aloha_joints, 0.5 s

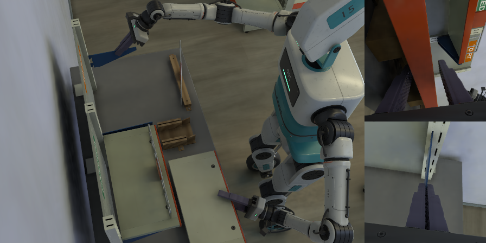R joints 73 35 -49 56 -122 65 3, 760 -339 1027, 64 10 -76, 15 -99 0, 2. L joints 18 69 -93 99 -105 -69 64, 397 281 849, 91 -41 6, -7 -1 100, 49. Torso joints 392. Base. Camera 637 831 2341, -7 -52 -85, -99 10 2
[0.319, 1.197, -1.615, 1.736, -1.831, -1.197, 1.117, 0.38, 1.267, 0.610, -0.854, 0.976, -2.127, 1.140, 0.052, 0.02, 0.392, 0.000, 0.000, 0.000]

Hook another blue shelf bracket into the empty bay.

[0.340, 1.180, -1.597, 1.735, -1.814, -1.157, 1.108, 0.38, 1.268, 0.609, -0.854, 0.976, -2.128, 1.134, 0.052, 0.00, 0.392, 0.000, 0.000, 0.000]
